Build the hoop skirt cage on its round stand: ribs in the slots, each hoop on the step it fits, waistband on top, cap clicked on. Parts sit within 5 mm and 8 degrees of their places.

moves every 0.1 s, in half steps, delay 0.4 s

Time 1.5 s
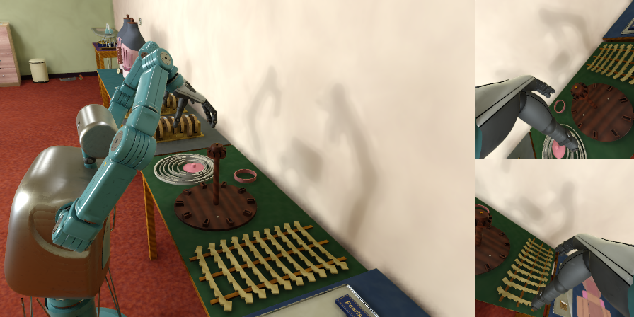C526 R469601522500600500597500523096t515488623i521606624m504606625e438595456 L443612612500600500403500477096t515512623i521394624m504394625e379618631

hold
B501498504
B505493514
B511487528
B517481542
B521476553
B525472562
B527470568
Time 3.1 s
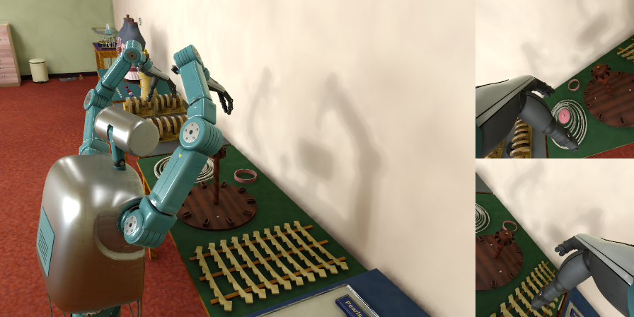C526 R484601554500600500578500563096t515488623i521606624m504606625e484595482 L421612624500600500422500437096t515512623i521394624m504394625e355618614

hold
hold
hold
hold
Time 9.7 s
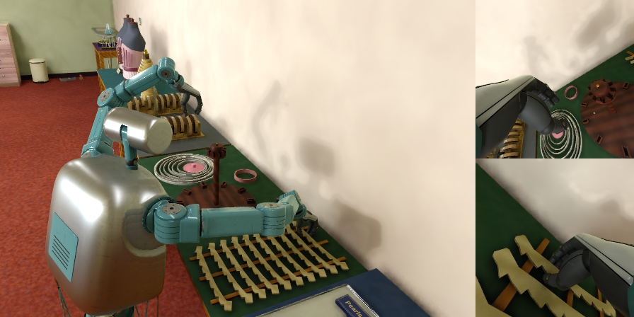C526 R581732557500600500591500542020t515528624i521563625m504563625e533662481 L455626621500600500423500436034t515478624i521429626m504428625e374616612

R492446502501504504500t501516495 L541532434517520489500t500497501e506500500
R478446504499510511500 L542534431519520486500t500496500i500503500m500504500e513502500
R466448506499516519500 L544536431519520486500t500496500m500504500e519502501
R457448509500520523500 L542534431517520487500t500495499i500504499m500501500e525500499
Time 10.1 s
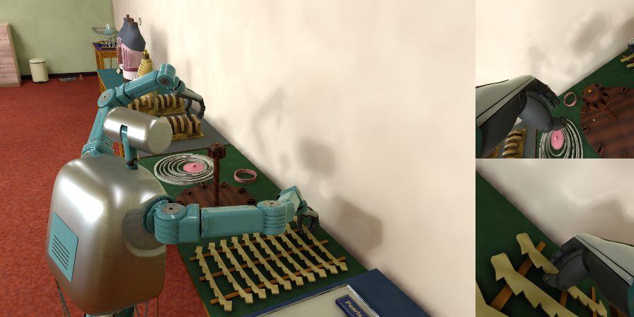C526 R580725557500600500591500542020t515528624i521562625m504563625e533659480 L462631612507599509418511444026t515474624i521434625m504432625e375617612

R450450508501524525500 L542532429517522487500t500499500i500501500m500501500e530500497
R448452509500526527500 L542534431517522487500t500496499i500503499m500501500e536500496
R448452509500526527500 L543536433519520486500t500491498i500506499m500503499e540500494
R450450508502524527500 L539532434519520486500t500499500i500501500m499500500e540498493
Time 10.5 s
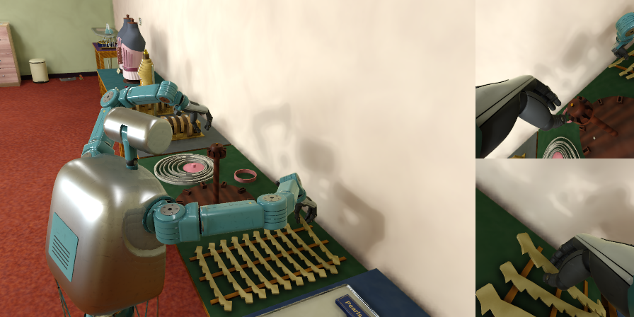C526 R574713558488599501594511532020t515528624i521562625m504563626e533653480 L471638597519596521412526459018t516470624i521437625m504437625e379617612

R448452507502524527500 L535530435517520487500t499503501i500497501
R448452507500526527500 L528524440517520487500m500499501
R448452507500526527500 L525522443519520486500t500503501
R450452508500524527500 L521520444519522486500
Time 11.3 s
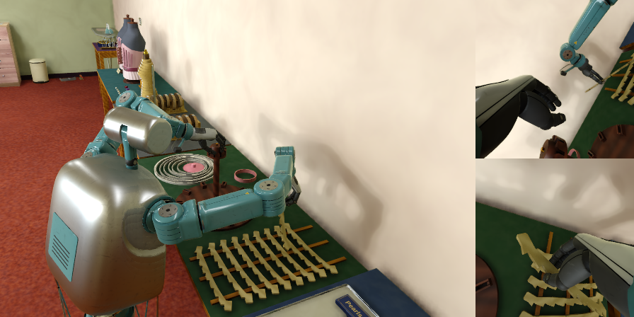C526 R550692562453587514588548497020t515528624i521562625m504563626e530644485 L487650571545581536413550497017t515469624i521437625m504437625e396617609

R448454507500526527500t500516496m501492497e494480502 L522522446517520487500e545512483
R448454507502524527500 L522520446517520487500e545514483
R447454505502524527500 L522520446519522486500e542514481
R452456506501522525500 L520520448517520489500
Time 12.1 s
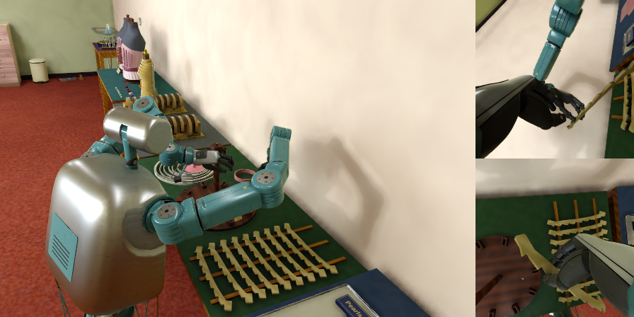C526 R527671565433564537557577471020t514528624i521562625m505563626e529637486 L497657547571560538429561536017t515469625i521437625m504437625e414621601

L501500498
Rt503516495
hold
L500500500
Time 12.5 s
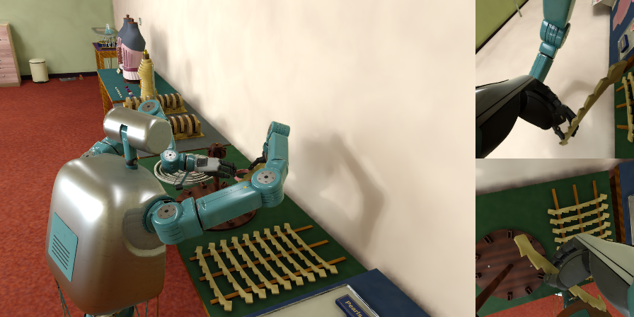C526 R522667566431559542549581467020t514528624i521562625m505563626e529637485 L499659543575555537434561543017t515469625i521437625m504437625e418623600

L501504502502502499500
L504510505506502498500
L509522510511504495500
L517534514514506492500e508520506
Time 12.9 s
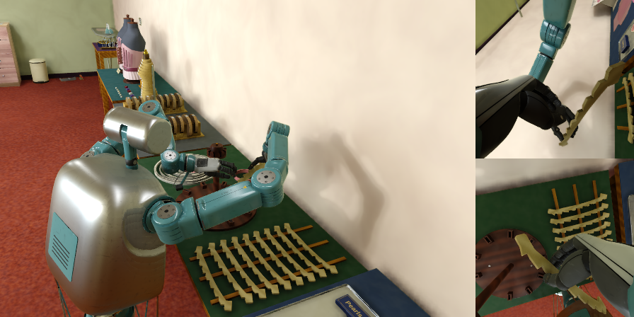C526 R522667566431559542549581467020t515528624i521562625m505563626e529637485 L499659543575555536434562543017t515469625i521437625m504437625e418623600

L522538519512504492500
L527534519509502495500
L528526517
L527520515502502499500t500496500i500503500m500503500
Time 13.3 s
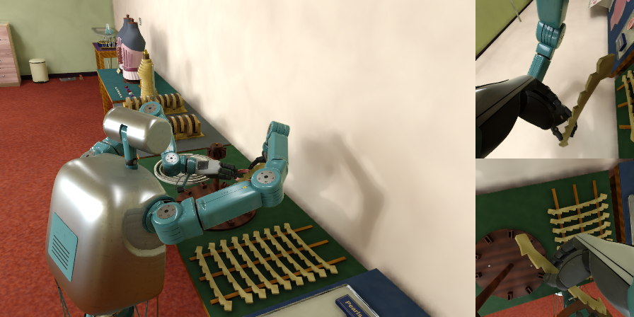C526 R522667566431559542549581467020t515528624i521562625m505563626e529637485 L501663545578550538438560549017t515469625i521437625m504437625e419626601

L520512511t500494500i500505500m500505500
L510506505t500494500i500505500m500505500
Lt500495500i500505500m500506500
Lt500495500i500505500m500506500
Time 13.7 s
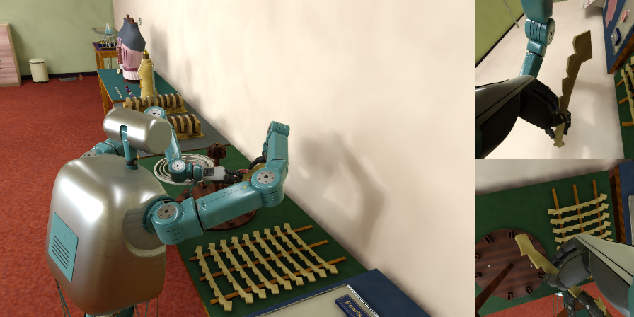C526 R522667566431559542549581467020t515528624i521562625m505563626e529637485 L507669549580546539440560553016t515468625i521438625m504438626e421631602

L500500500t500495500i500506500m500506500
Lt500498499i500502499m500501499
Lt500496498m500501498
hold
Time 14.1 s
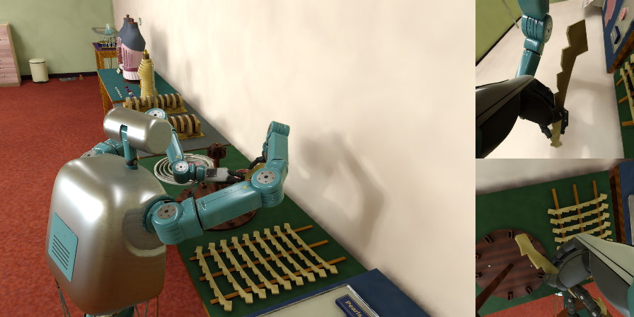C526 R522667566431559542549581467020t515528624i521562625m505563626e529637485 L509670549580546539440560553004t515463625i521444626m504444626e421632602

Rt501512497i500494498m500494497
Rt500504499i500498499m500498499
R501498498t500499500i500501500m500501500
Rt500499500i500501500m500501500
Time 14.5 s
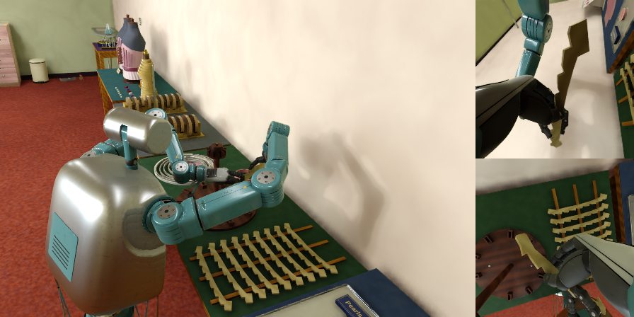C526 R522667566431559542549581467020t515528624i521562625m505563626e529637485 L509670549580546539440560553003t515462625i521444625m504444625e421632602

R503498497t500499500i500502500m500502500
R506496498t500498500i500502500m500503500
R509492495t500495500i500507500m500507500
R519482488t500491500i500510500m500510500
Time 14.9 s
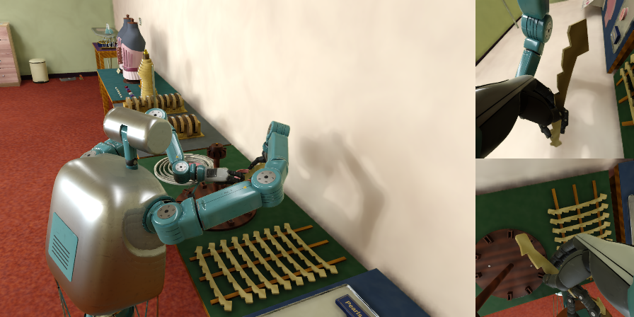C526 R523667566431559542549581467023t515526624i521563625m505564626e529637485 L509670549580546539440560553003t515462624i521444625m504444625e421632602

R534476480t500499500i500503500m500502500
R538484480499496496500i500501500m500499500 L500498506498498501500
R537496483500490492500i500498500 L501496518494496502500e489490505
R530512489500486485500 L504490543487492506500e475490516
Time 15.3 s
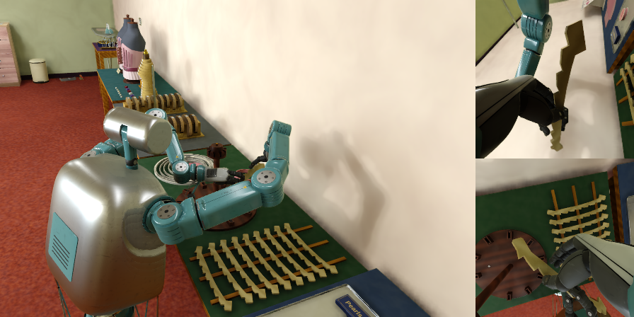C526 R525665565431559542549581467034t515521624i521570625m505571626e529636485 L509670549580546539440560553003t515462624i521444625m504444625e421632602

R527526492499484482500 L507482565479488508500e460494528
R526534495499482482500 L505478582474484512500e449492534
R526534496499482482500 L506476590470484513500e448488528
R526534495501482481500 L506478592470484513500e449488525
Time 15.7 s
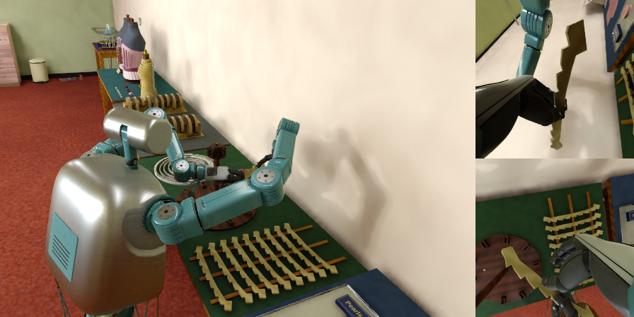C526 R533664561432563538555578470032t515523624i521570625m505570626e529635484 L509669554578550539437561548003t515462624i521444625m504444625e418631604

R524534495500482479500 L507476594470482511500e452490520
R526536495498482480500 L507478594470482511500e456486515
R526534495499482482500 L507478594472482512500
R524534495499482482500 L507478594472482512500
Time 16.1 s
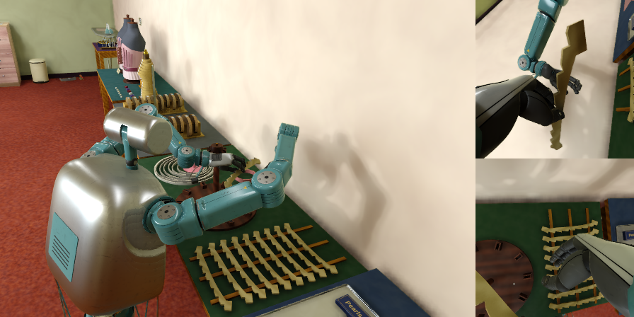C526 R538671559437572528569569478032t515523624i521570625m505570626e529637483 L510665572568564536427563527003t515462624i521444625m504444625e407629610

R524534495501482481500 L509476593470482513500
R524534495501482481500 L507478596470482513500
R525534493499484482500 L507480596470482513500e490468486
R526534495499482482500 L507480594470482513500
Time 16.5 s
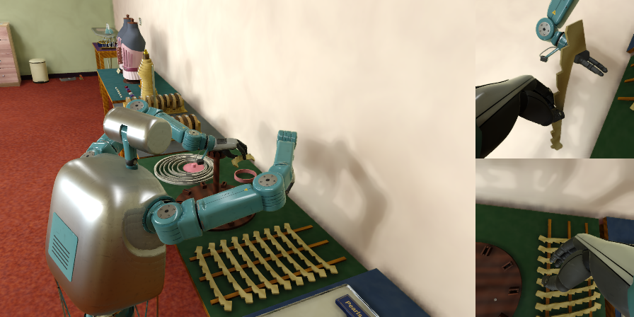C526 R544679558445581519581558488032t515523624i521570625m505570626e530639482 L511660592558577529419559504003t515462624i521444625m504444625e399626612

R524534495501482481500 L507476594472482510500
R523536493501482481500 L505478594472482510500
R523536493498482480500 L501482589470484513500
R524534495498482480500 L484498572472488512500
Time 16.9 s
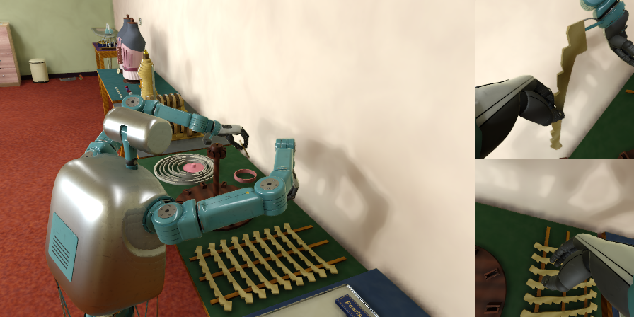C526 R550687556454588512589546499032t515523624i521570625m505570626e531642480 L512656612547587517415549481003t515462624i521444625m504444625e397620610

R524534495501482481500 L461514551474492512500
R523534493501482481500 L434528532476496511500
R523536493499484482500 L419540515478500511500
R523536493499484482500 L410550508478502511500
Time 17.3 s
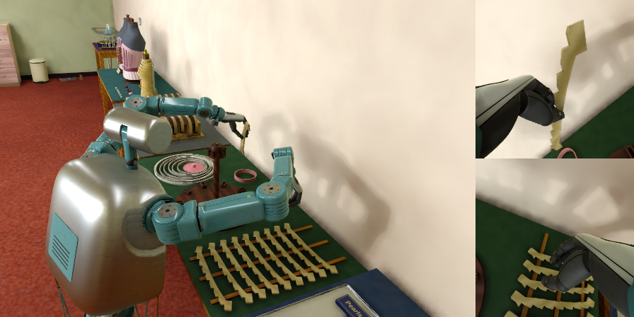C526 R555695555467594506594533511032t515523624i521570625m505570626e532644477 L511653630538593503415536462003t515462624i521444625m504444625e400623611

R524536495501482481500 L408550506478502511500e424522525
R525534493501482481500 L408548506479504513500e428524519
R523534493499482482500e502510487 L411548503479504513500e434528515
R523536493499482482500 L424550504480502510500e443530513
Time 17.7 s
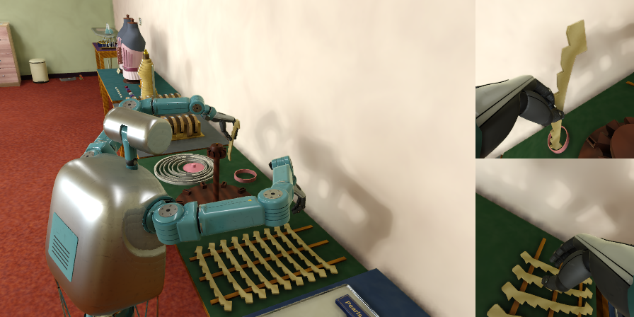C526 R561702554479598502595520524032t515523624i521570625m505570626e533648474 L495662634530594487413522456003t515462624i521444625m504444625e388629617

R521536494501484481500 L438544504485502506500e453526510
R517546493500488487500 L463544502492502507500e474522504
R510548499500492492500 L486538502e490514503
R506548498 L496536501499500502500
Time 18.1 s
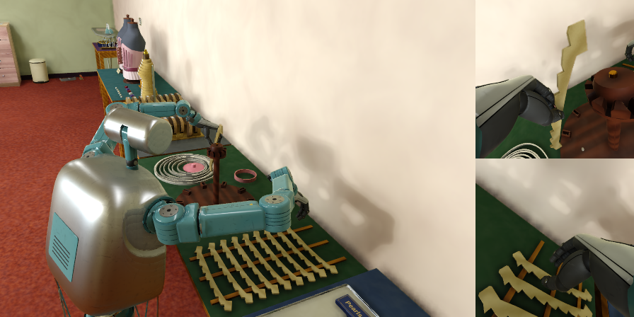C526 R566710552493600500593507537032t515523624i521570625m505570626e534650471 L476672634523593473411509455003t515462624i521444625m504444625e373634620

R502542499 L498530501498500501500
R500530500 L500520500
R500518500 L502510499
L500504500
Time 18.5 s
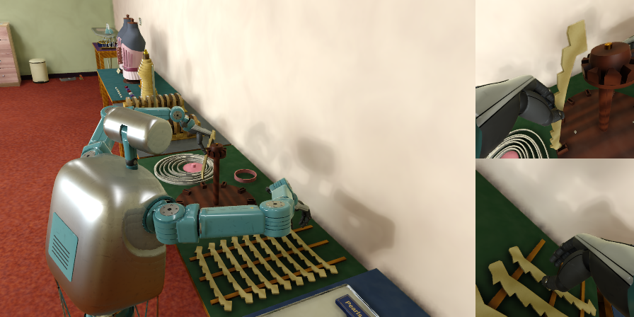C526 R569720551500600500591500542032t515523624i521570625m505570626e534655470 L471680635520593469410504456003t515462624i521444625m504444625e369638621

hold
L500500500
hold
hold
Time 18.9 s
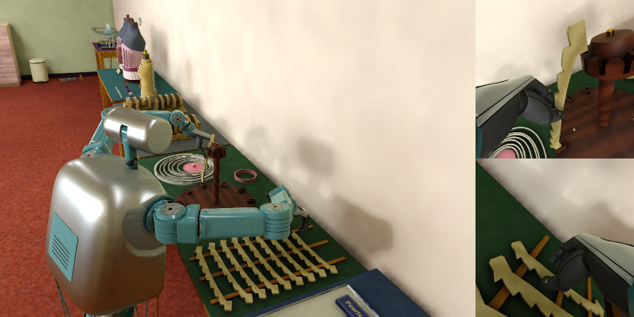C526 R569724551500600500591500542032t515523624i521570625m505570626e534657471 L471683634520593468410504456003t515462624i521444625m504444625e369640622

R500502500
R498506501 L500500500502502499500
R498514501 L501502498
R500522500 L503504495501504498500
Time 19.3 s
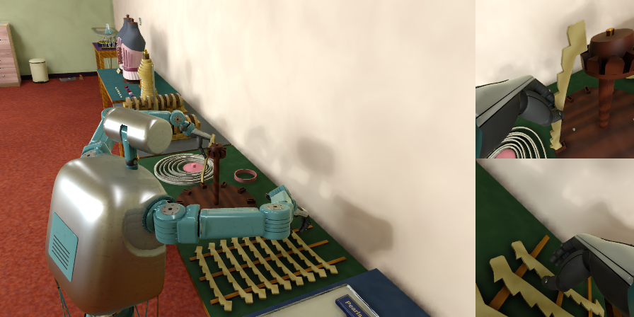C526 R569724551500600500591500542032t515523624i521570625m505570626e534657471 L471683634520593468410504456003t515462624i521444625m504444625e369640622

R500526500 L503506495503504497500
R500526500 L501508496
R501520502 L499512498502502499500
R500518500t500502500i500498500m499497500 L500514500500502500500
